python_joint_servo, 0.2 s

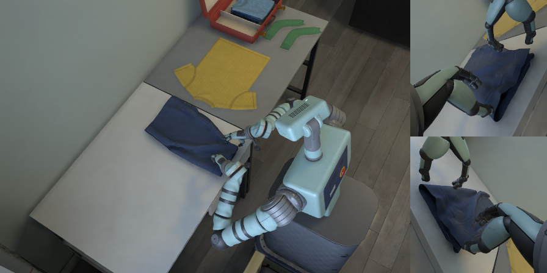R joints 52 33 -46 133 53 -115 92, 460 -35 198, 20 7 -98, 92 33 21, 48, tips 12 9 104, 18 69 105, 3 69 105. L joints 43 42 -37 138 55 -107 83, 458 96 197, 20 -7 -98, -92 34 -21, 49, tips 12 -9 105, 18 -70 105, 4 -70 105. Torso joints 159. Base. Camera -47 842 1955, 31 -41 -86, -85 -53 -6
right.servo_j([0.902, 0.573, -0.795, 2.314, 0.931, -2.013, 1.607])
right.gripper.move(0.048)
right.move_thumb(0.012, 0.009, 0.104)
right.move_index(0.018, 0.069, 0.105)
right.move_middle(0.003, 0.069, 0.105)
left.servo_j([0.757, 0.738, -0.640, 2.408, 0.959, -1.873, 1.450])
left.gripper.move(0.049)
left.move_thumb(0.012, -0.009, 0.105)
left.move_index(0.018, -0.070, 0.105)
left.move_middle(0.004, -0.070, 0.105)
torso.move(0.159)
base.move(0.000, 0.000, 0.000)

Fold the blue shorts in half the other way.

right.servo_j([0.899, 0.575, -0.798, 2.314, 0.925, -2.007, 1.605])
right.gripper.move(0.055)
right.move_thumb(0.012, 0.004, 0.104)
right.move_index(0.018, 0.074, 0.105)
right.move_middle(0.003, 0.074, 0.105)
left.servo_j([0.753, 0.738, -0.643, 2.407, 0.952, -1.868, 1.448])
left.gripper.move(0.054)
left.move_thumb(0.013, -0.005, 0.105)
left.move_index(0.018, -0.074, 0.105)
left.move_middle(0.004, -0.074, 0.105)
